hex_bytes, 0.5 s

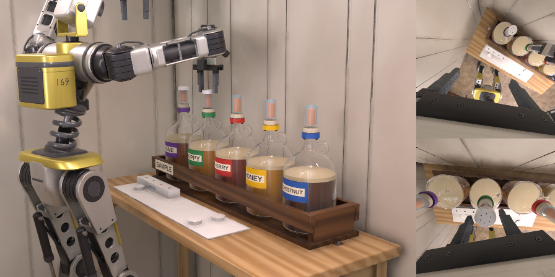R -3 193 2056, -1 100 0, 77 1 -64, 57. L -280 -82 2163, -1 100 0, 77 0 -64, 110. Base. Camera 589, 0 18 98, 100 1 0

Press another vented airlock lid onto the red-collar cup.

5056EE7D77ED7EE84C7A3800800800800800800000800800800
